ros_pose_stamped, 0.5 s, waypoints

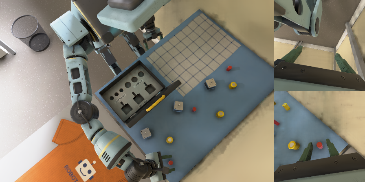R 749 -281 840, 35 60 -72, 87 -50 1, 45. L 134 193 546, 53 -16 -83, 17 98 -8, 110. Base. Camera 691 -338 1829, -29 16 -94, 65 76 -7
right_pose: {position: {x: 0.7486, y: -0.2813, z: 0.8400}, orientation: {x: -0.800, y: -0.467, z: -0.328, w: 0.185}}
right_gripper: {position: 0.0452}
left_pose: {position: {x: 0.1338, y: 0.1932, z: 0.5457}, orientation: {x: 0.071, y: 0.955, z: -0.065, w: 0.282}}
left_gripper: {position: 0.1100}
base: {forward: 0.0000, left: 0.0000, turn_left: 0.000}

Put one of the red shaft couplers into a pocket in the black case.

right_pose: {position: {x: 0.7486, y: -0.2813, z: 0.8320}, orientation: {x: -0.800, y: -0.467, z: -0.328, w: 0.185}}
